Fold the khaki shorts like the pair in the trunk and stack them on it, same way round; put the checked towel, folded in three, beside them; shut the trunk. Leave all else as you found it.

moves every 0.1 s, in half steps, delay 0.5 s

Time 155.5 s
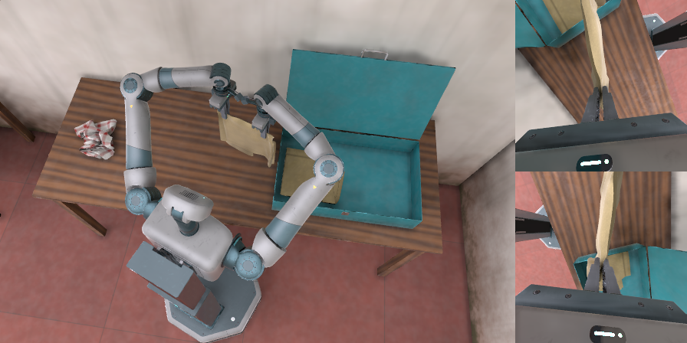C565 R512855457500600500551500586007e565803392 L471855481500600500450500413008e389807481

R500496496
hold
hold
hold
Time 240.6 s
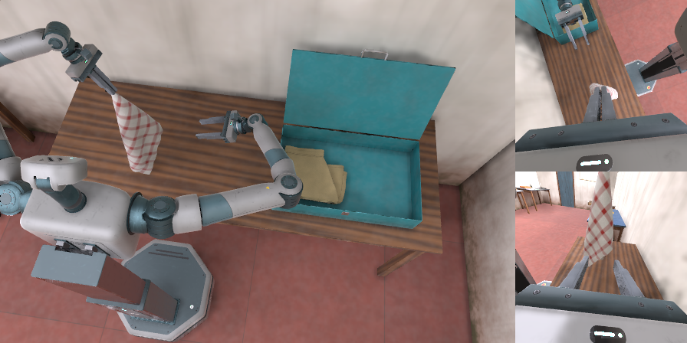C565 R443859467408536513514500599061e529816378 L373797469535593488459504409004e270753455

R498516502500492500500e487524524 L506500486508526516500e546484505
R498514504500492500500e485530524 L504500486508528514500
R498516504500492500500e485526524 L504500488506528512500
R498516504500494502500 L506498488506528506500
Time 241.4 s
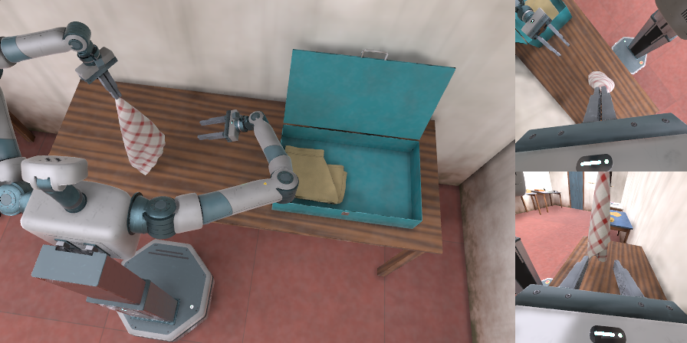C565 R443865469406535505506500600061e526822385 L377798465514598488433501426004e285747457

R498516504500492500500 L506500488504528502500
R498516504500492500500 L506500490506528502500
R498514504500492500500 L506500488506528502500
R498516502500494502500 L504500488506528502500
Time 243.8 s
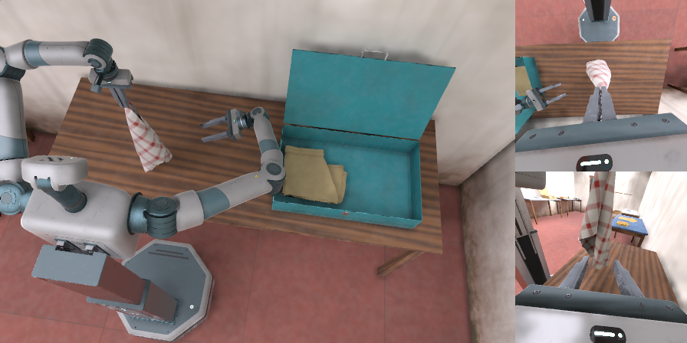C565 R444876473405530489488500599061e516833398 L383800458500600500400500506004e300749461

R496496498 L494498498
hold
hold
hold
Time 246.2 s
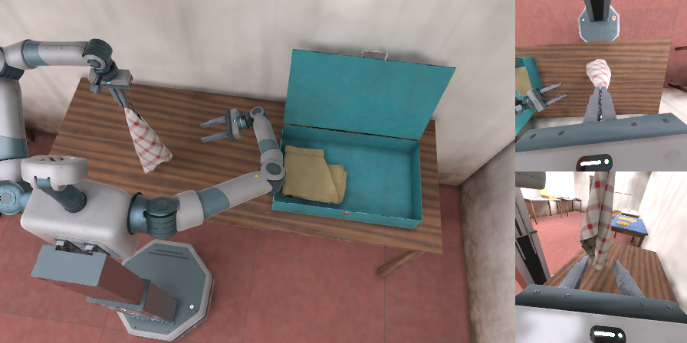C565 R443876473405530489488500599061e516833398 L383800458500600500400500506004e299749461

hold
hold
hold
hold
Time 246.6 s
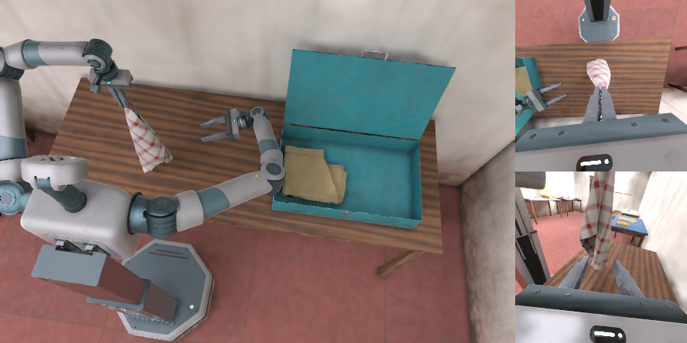C565 R443876473405530489488500599061e516833398 L383800458500600500400500506004e299749461

hold
hold
hold
hold
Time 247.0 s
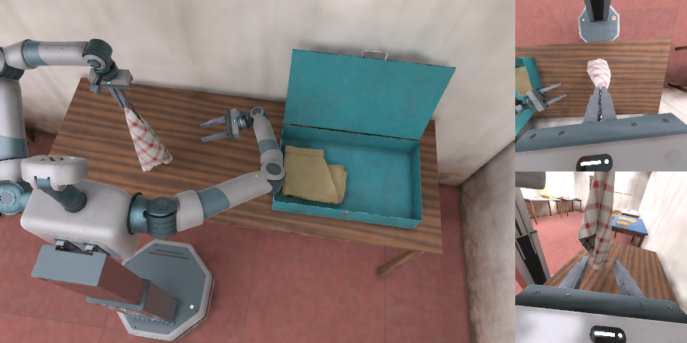C565 R443876473405530489488500599061e516833398 L383800458500600500400500506004e299749461

hold
hold
hold
hold
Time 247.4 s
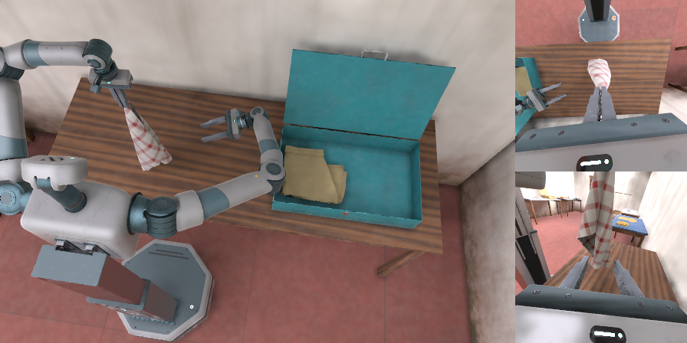C565 R443876473405530489488500599061e516833398 L383800458500600500400500506004e299749461

hold
hold
hold
hold
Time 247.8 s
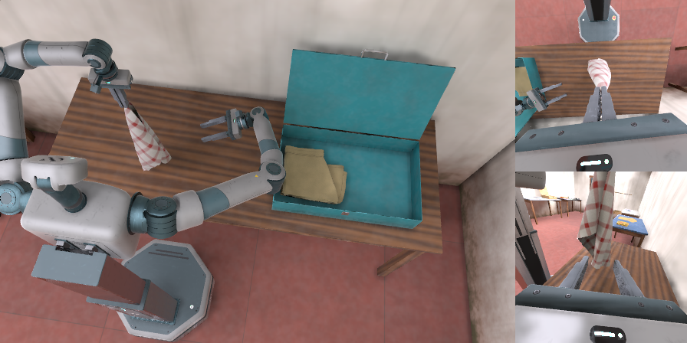C565 R443876473405530489488500599061e516833398 L383800458500600500400500506004e299749461

hold
hold
hold
hold
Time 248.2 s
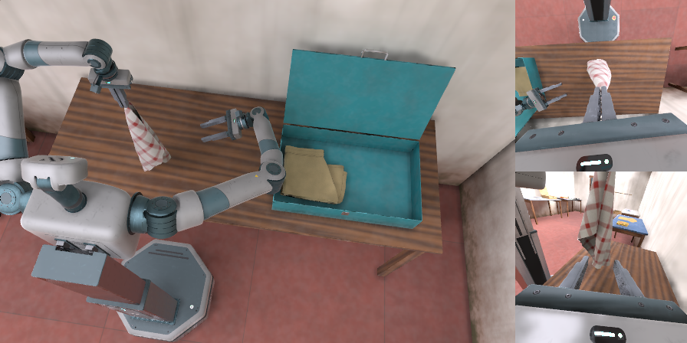C565 R443876473405530489488500599061e516833398 L383800458500600500400500506004e299749461

hold
hold
hold
hold
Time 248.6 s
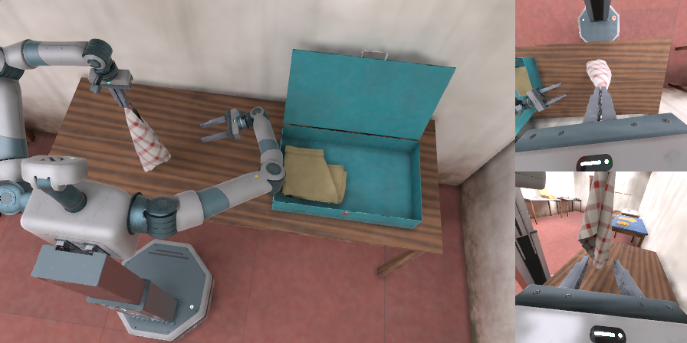C565 R443876473405530489488500599061e516833398 L383800458500600500400500506004e299749461

hold
hold
hold
hold
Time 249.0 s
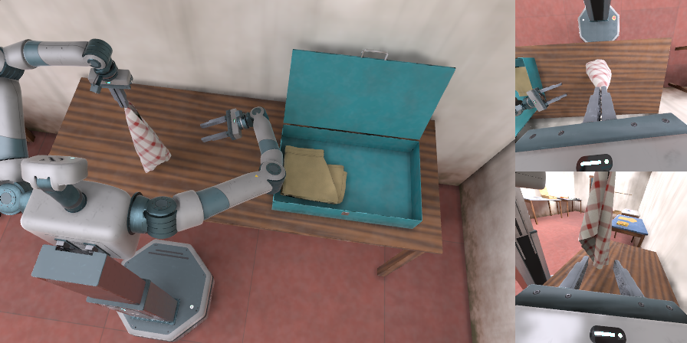C565 R443876473405530489488500599061e516833398 L383800458500600500400500506004e299749461

hold
hold
hold
hold
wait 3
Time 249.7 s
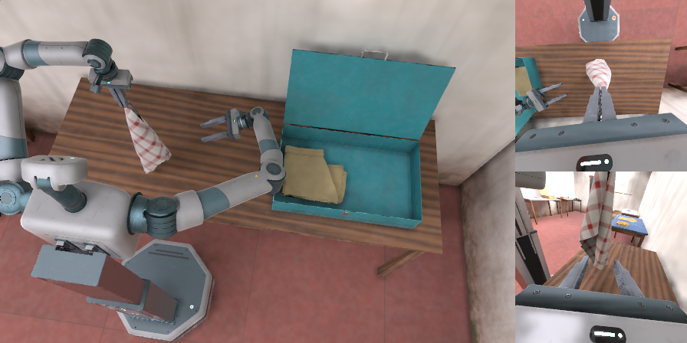C565 R443876473405530489488500599061e516833398 L383800458500600500400500506004e299749461

hold
hold
hold
hold
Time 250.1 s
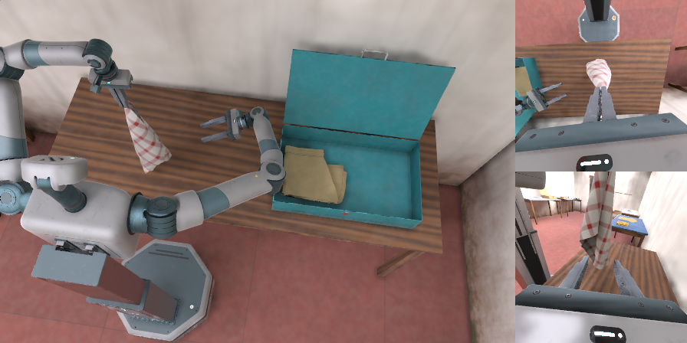C565 R443876473405530489488500599061e516833398 L383800458500600500400500506004e299749461

hold
hold
hold
hold
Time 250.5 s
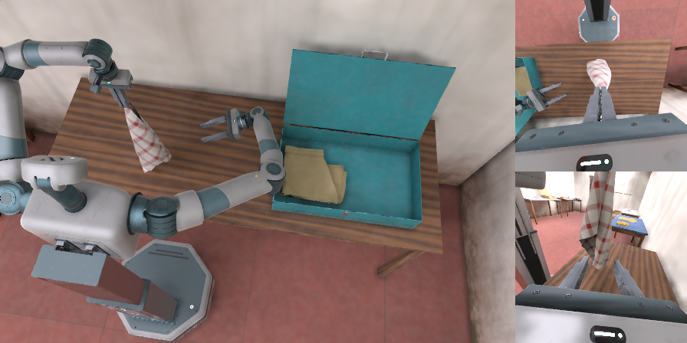C565 R443876473405530489488500599061e516833398 L383800458500600500400500506004e299749461

hold
hold
hold
hold
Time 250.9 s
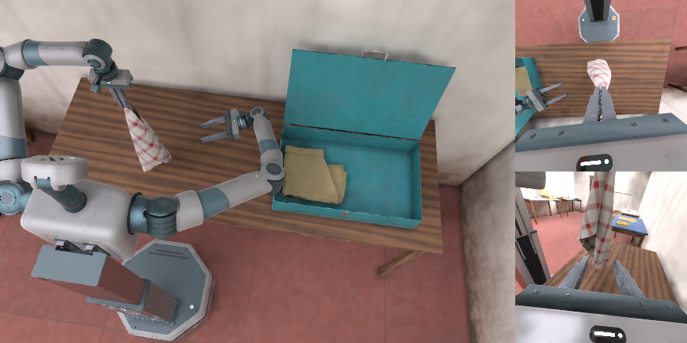C565 R443876473405530489488500599061e516833398 L383800458500600500400500506004e299749461

hold
hold
hold
hold
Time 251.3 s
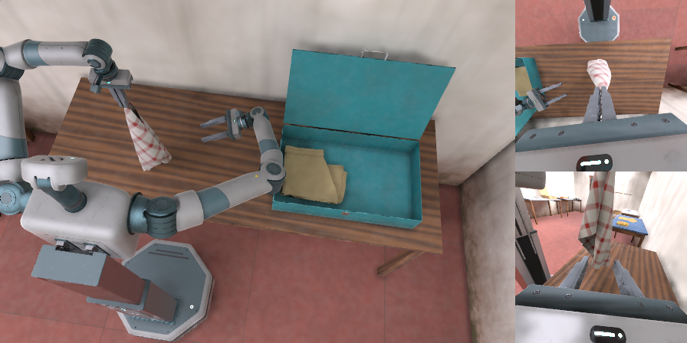C565 R443876473405530489488500599061e516833398 L383800458500600500400500506004e299749461

hold
R496502496500502498500 L496496498500496500500
R494506494 L496494498500492500500
R492510492500504498500 L496490498500488500500
R490512490 L498490498500486498500
R490514490502504500500 L498490500500484498500
R490516490502504500500 L498490500500482498500
R488516490500504500500 L496488500498480500500
R488518490500506498503 L496488500498480500500
R488518488 L496486500498478500500
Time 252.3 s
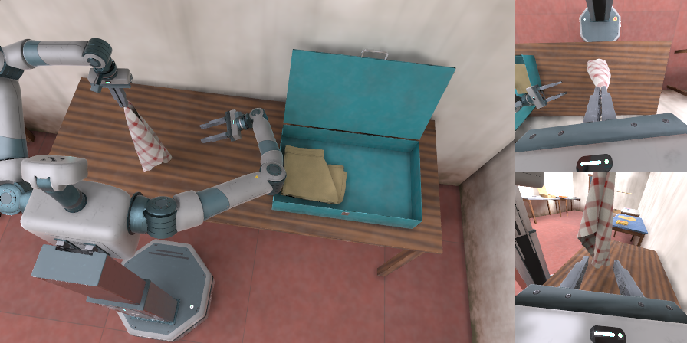C565 R442878472406531490490500599061e517833396 L383799458500600500400500500004e299748460

R488520488500506498500 L498488500500478498500
R486522486 L498486498500478498500
R486522488500506498500 L498486500500476498500e500486492
R486522486500506498500 L496484500500476498500
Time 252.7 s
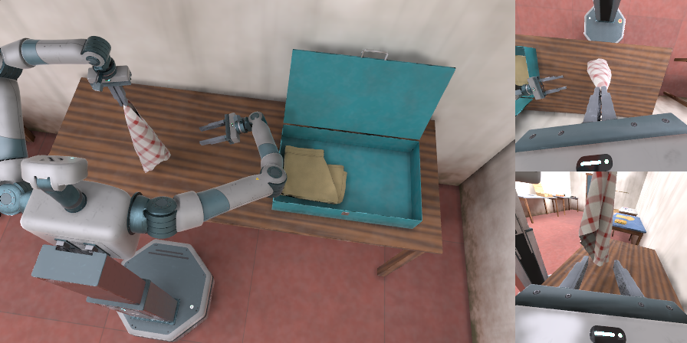C565 R441881471405531492492500600064e517835394 L383798458501600499401501489004e299747459

R486522486500506498500 L496484500498474498500
R486524486500506498500 L498486500498474498500
R484524486500506498500 L498486500498474500500
R484526486500506498500 L498484502500474500500
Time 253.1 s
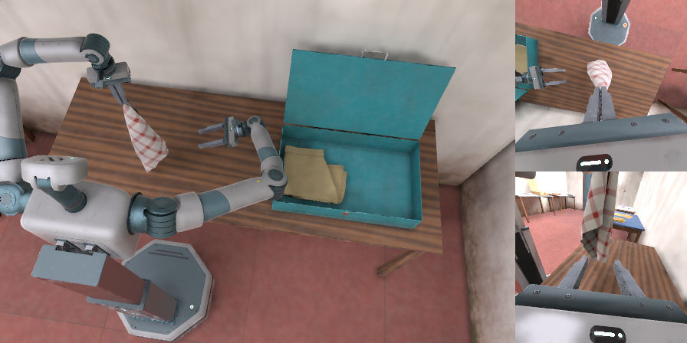C565 R439885469405532495495500600064e518836392 L383796458501600499403501477004e299745458

R484526486500506498500 L498484500500474500500
R484526486500506498500 L498484500500472498500
R486526486500506498500 L496484500498472498500
R484526486500508498500 L496484500498472498500e498486490
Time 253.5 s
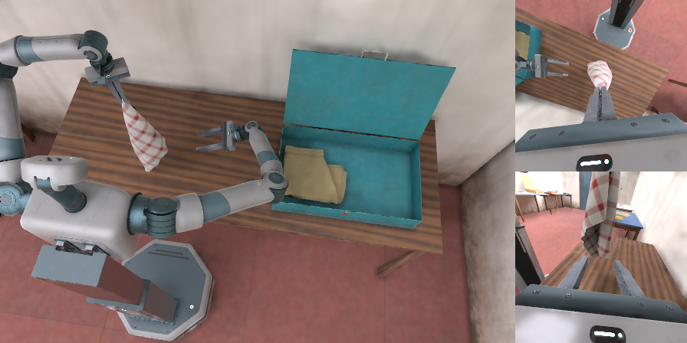C565 R437889467406533498498500600064e518838389 L383794459502600498407501462004e298743457

R484524486502508498503 L496484500498472498500
R484526486 L498484500500472498500
R486526484500506498500 L498482500500472498500
R486526486500506498500 L498482502498472498500
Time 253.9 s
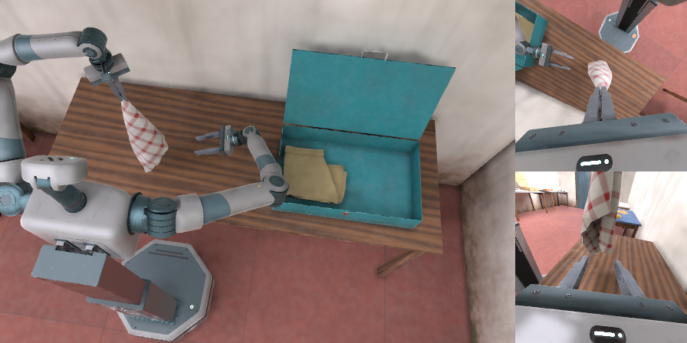C565 R435894465406534502502500600064e519840387 L383792459503600498414502448004e298741456

R486526486500506498500 L496484502498472498500
R486524486500506498500 L496484502498472500500
R486524486500506498500 L496484500500472500500
R486524486500506498500 L498484500500472500500
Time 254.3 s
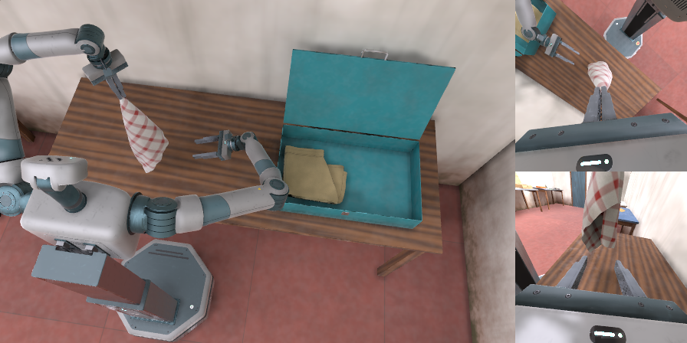C565 R433898463406535505506500600067e519842384 L383789460504600498424502435004e297738454

R486524486500506498500e498508494 L498484500500472498500e502486488
R486522488500506498500e498508496 L498484500498474498500e500486488
R486522488500506500500e498508496 L496484500498474498500
R488520488500506500500 L496486502498474498500
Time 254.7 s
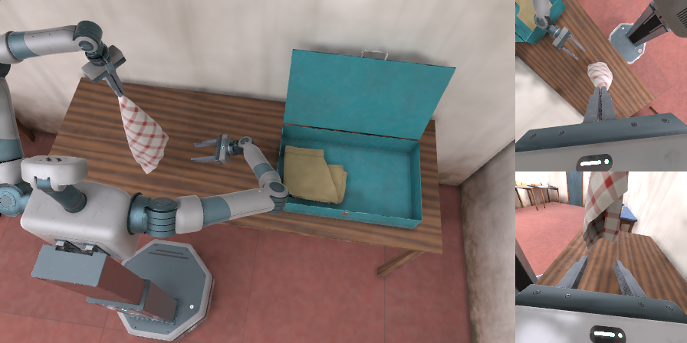C565 R431903461407536509509500600067e519844381 L383787461505600497435501424004e297736452

R488520488500506498503 L498486502500474498500
R490518488 L498486500500476498500
R490518490500504498500 L498486500500478500500
R490516490 L498486500498478500500
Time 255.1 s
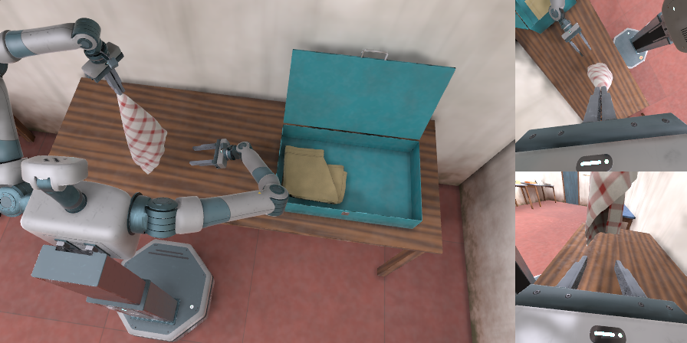C565 R429907459408536512513500599067e519845380 L384784461506600497448501415004e296733450

R488514492500504500500 L496488500498478500500
R490514492 L496488500500480498500
R492512492500504498500 L496488500500482498500
R494508492 L496488500500482498500
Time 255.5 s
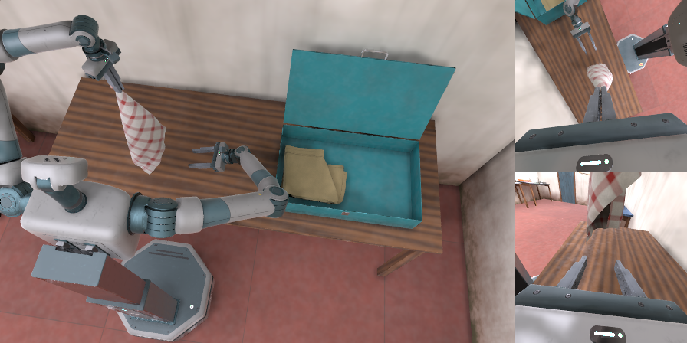C565 R427911458408537514515500599067e519846378 L384782462507600498460501408004e296731448

R496502496 L498490500500484500500
L498492498500484500500
L498492498500486500500
Le502494496
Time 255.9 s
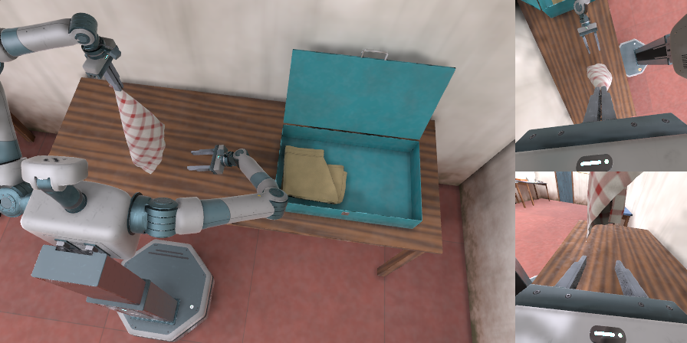C565 R426913457408537516517500599070e518847377 L384781462508600498471501404004e296730447

hold
hold
hold
L496498498
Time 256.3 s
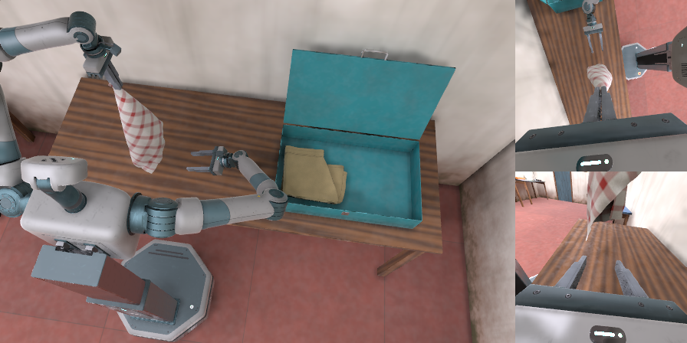C565 R426914456409538517518500598070e519848377 L384779462508600499480500402004e296729446

hold
hold
hold
hold
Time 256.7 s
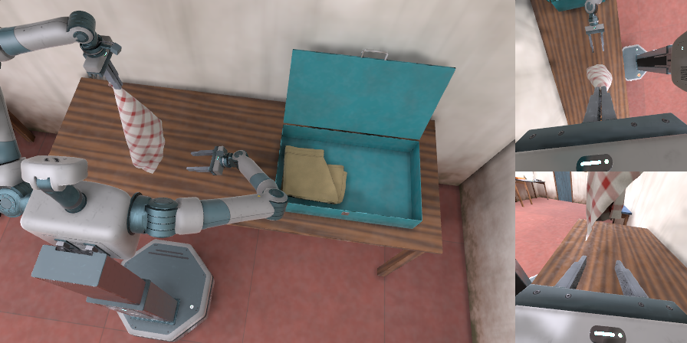C565 R426914456409538517518500598070e519847377 L384779462508600499482500402004e296728446

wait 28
R486498486
R475500477500502496497
R465500467
R463500467500502494500
R461500469500502494500
R459500471500502494497
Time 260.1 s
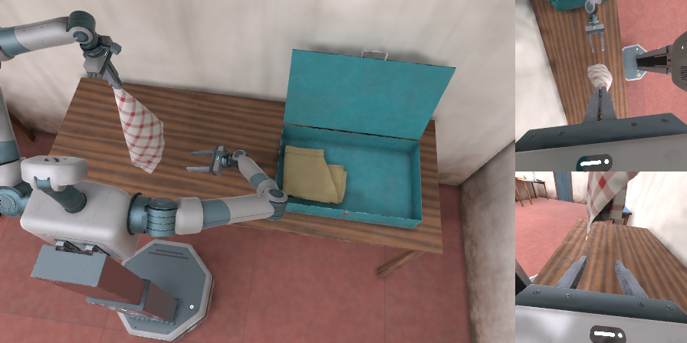C565 R426914456409538517518500598070e519847377 L384779463508600499482500402004e296728446

R459500475498502494500
R457500479498502494500e500490516
R458500483498502494500
R458500487500502494497
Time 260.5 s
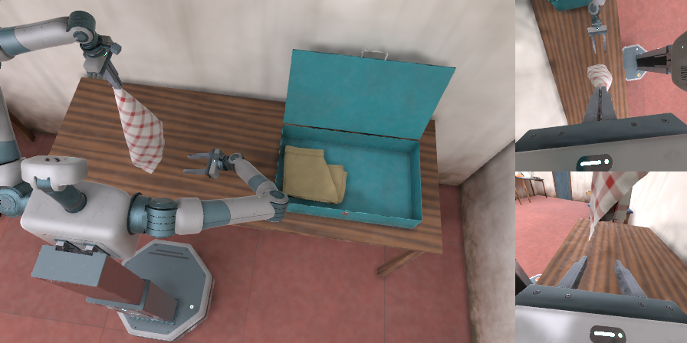C565 R421914452410540517519500598067e520847375 L384779462508600499482500402004e296728446

R458500491500502494500
R456500495500502494500
R456500499500502494500
R454502501
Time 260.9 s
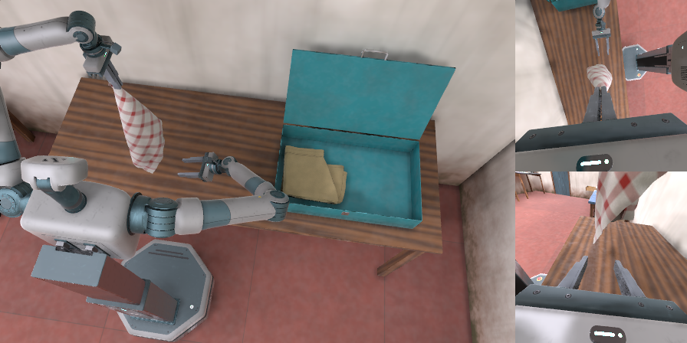C565 R414915448412543518520500598064e520845376 L384779463508600499482500402004e296728446

R454504505500500496500
R452504505498500496496
R450504507e479496555
R448506505
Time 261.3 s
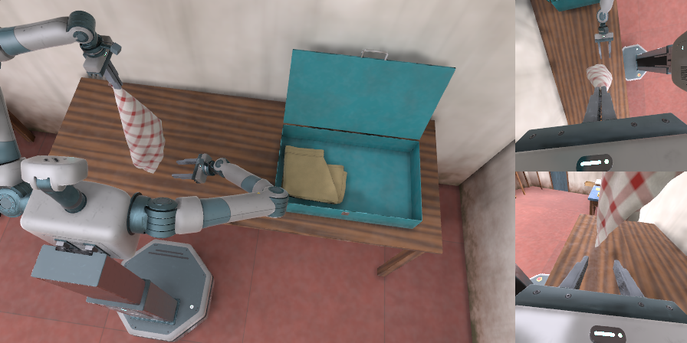C565 R408915447413546519521500598061e519845380 L384779463508600499482500402004e296728446

R446508505500502498500
R446508507
R444508508500502496500
R446508507
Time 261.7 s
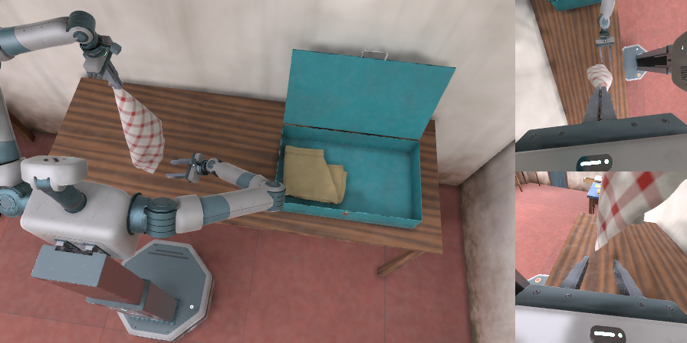C565 R400916447414548519522500598057e516845387 L384779463508600499482500402004e296728446

R460504505
R478502503
hold
hold
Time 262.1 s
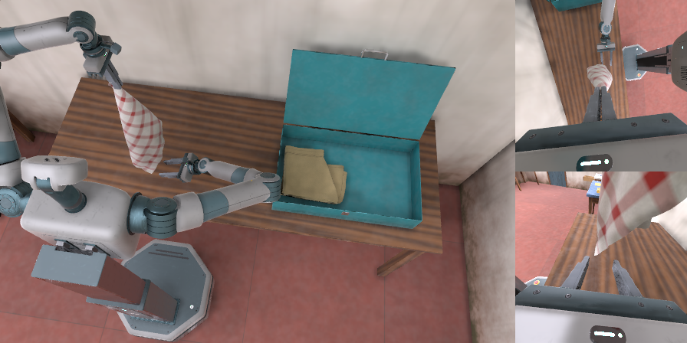C565 R392917449415549520523500597057e512844396 L384779463508600499482500402004e296728446

hold
hold
hold
hold
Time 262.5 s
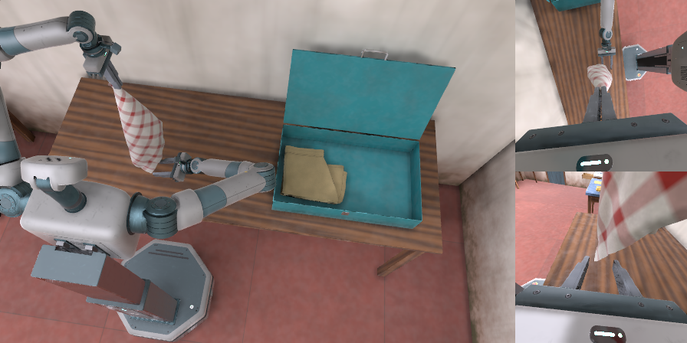C565 R386919450416550520523500597057e509842403 L384779463508600499482500402004e296728446

hold
hold
hold
hold
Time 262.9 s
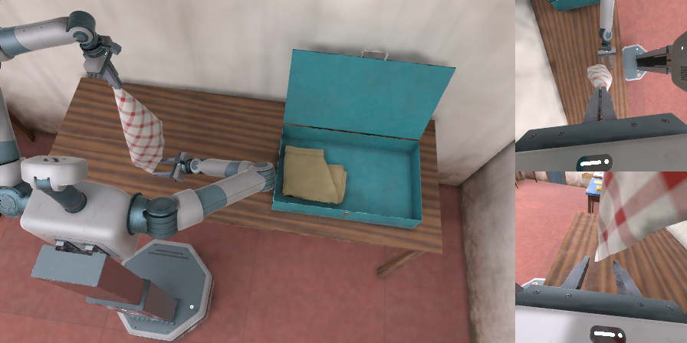C565 R386919450416550520523500597057e509842403 L384779463508600499482500402004e296728446

hold
hold
hold
hold
R498498498500500500486
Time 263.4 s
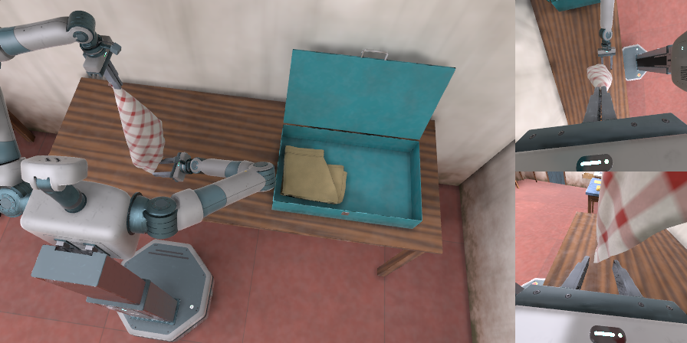C565 R386919450416550520523500597057e509842403 L384779463508600499482500402004e296728446

R498494498
R496490498500500500489
R496488498
R496488498500500500488
R498490496
